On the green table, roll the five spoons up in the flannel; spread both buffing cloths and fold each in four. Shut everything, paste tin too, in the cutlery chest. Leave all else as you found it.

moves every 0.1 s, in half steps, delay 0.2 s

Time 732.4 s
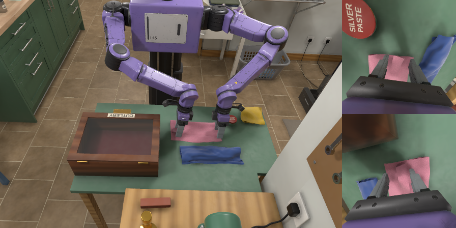C547 R515729431486597480499520598056e448645462 L565729431500598479500479402055e619635491

R500500481500500500497 L500500481500500500497
R499500484 L498500482
R500500486 L499500484
R500500488 L499500487
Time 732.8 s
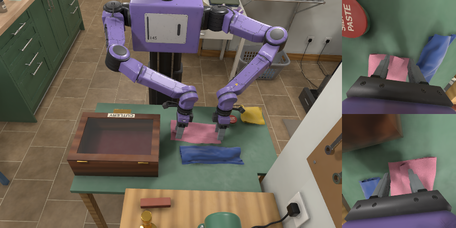C547 R515729428486597480500520598049e448646462 L565730428500598479500479402049e618635490

R499500491 L501500490
hold
L501500497500500500497
L499500498500500500497
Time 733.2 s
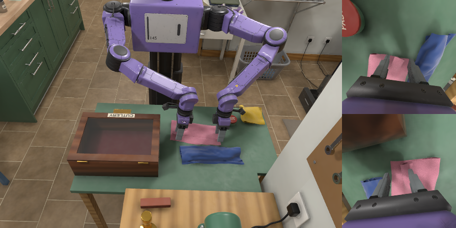C547 R515729427486597480500520598049e448646462 L565730426500598479500479402049e618635489

hold
R500500500
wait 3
R502492503504500495494
R506482506508498490487
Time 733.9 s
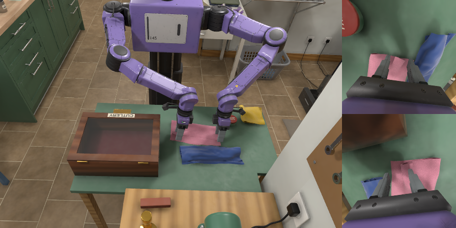C547 R515729427486597480500521598049e448646462 L565730426500598479500479402046e617635488

R513478513513500483500
R525480520515500476494
R541488531517502470500
R557494537517504468494e483522504
